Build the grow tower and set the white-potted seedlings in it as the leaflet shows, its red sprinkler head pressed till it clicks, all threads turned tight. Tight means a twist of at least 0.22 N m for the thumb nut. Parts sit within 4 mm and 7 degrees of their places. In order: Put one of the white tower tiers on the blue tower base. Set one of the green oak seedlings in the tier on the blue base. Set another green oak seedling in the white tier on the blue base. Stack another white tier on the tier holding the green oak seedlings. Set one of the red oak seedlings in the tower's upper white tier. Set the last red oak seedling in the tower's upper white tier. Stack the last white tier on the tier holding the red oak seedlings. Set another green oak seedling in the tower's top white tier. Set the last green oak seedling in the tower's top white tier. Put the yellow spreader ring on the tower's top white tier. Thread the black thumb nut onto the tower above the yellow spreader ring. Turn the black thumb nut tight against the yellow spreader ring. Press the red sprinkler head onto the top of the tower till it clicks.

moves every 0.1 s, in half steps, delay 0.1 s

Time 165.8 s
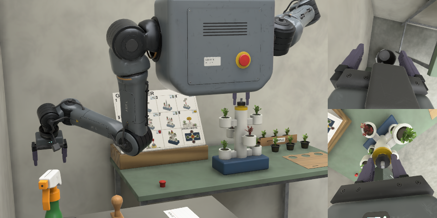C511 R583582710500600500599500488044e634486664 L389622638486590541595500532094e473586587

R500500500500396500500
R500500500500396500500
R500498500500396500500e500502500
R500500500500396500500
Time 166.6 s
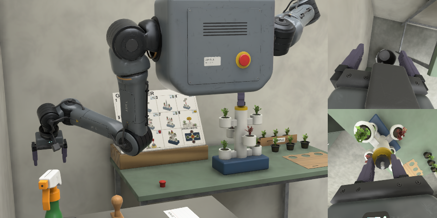C511 R583582710500600500510500599044e634485664 L389622638486590541595500532094e473586587

R500500500500396500500
R500500500500420500460
R500500500500462500460
R500500500500490500460
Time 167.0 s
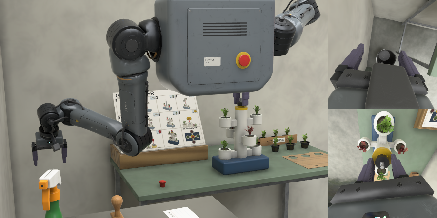C511 R583582710500600500442500581044e634485664 L389622638486590541595500532094e473586587

R500500500500500500462
hold
hold
R500500500500524500500
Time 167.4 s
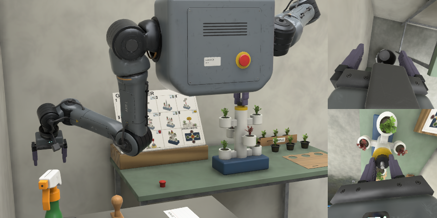C511 R583582710500600500438500579034e634485664 L389622638486590541595500532094e473586587

R500500500500566500500
R500500500500594500500
R500500500500602500500
R500500500500604500500e502506501
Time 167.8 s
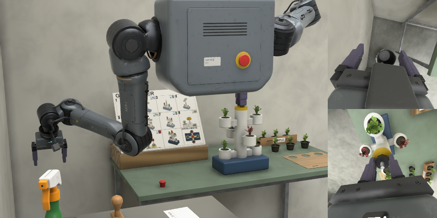C511 R583582710500600500486500599034e635487664 L389622638486590541595500532094e473587587

R500500500500604500500
R501500498500604500500
R501500498500604500500
R501500498500606500500
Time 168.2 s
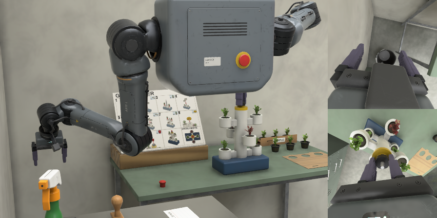C511 R583582710500600500560500580034e635489665 L389622639486590541595500532094e473586587

R501500498500606500500e504508499
R501500498500604500500
R499500498500604500500
R499500498500604500500e504508499
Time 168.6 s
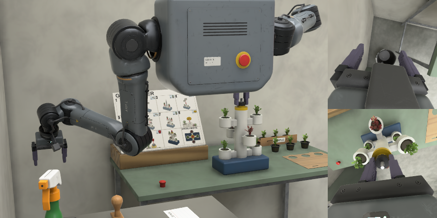C511 R583582710500600500599500512034e636492665 L389622639486590541595500531094e473586587

R499500498500604500500e498490499
R499500498500604500500
R499500498500604500500e502502499
R497500497500604500500
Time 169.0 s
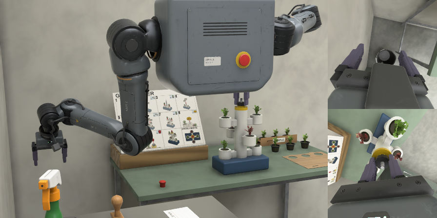C511 R584582710500600500579500438034e636492665 L389622639486590541595500531094e473586587

R497500497500604500500e498492499
R497500497500604500500
R496500499500604500500e504504499
R496500499502604501500
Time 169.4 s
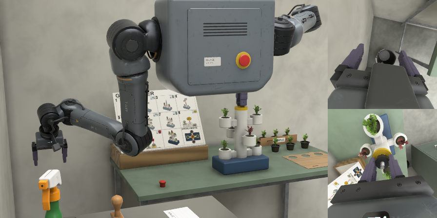C511 R584582710501600500511500401034e636492665 L389622639486590541595500532094e473587587

R496500499502604501500e501494498
R496500499502604501500e499486498
R498500499502604501500
R498500501500606500500
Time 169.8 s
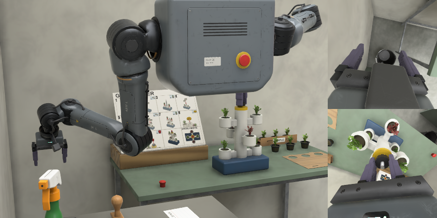C511 R584582710500600500437500422034e636492665 L389622638486590541595500532094e473587587

R498500501500606500500e498496501
R498500501502582501500
R498500499502542501500e498492499
R499500498500516500500
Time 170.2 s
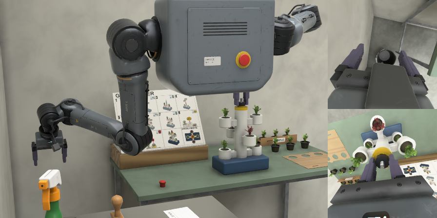C511 R583583710500600501403500474035e636492665 L389622639486590541595500531094e473586587

hold
hold
R498500499499540502500
R498500499499572502500
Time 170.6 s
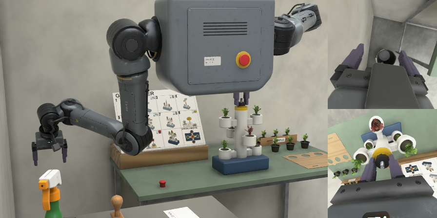C511 R583583710500600501402500481035e636491665 L389622639486590541595500531094e473586587

R498500499500554500500
R498500499500522500500
hold
hold
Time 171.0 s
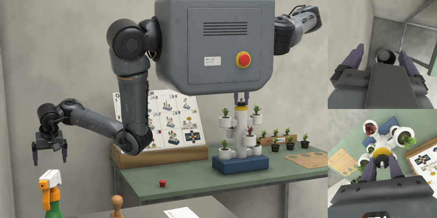C511 R583582710500600501400500510034e636493665 L389622639486590541595500532094e473586587

R498500499500506500516
hold
hold
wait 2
R502500501
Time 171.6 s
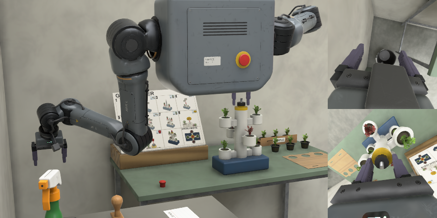C511 R583583710500600501401500512050e636493665 L389622638486590541595500532094e473586587

R500484500
R496454499e500474494
R474440488500492500500e489454497
R445452469498478499500e473458506
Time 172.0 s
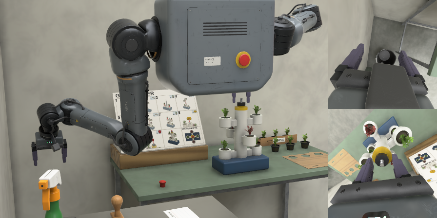C511 R583578710500600501401500512050e636490664 L389622638486590541595500532094e473586587

R418480454498468499500e461474518
R402506445500464500500e448486526
R400526445500464500494e440498532
R404544446499464502500e431506534
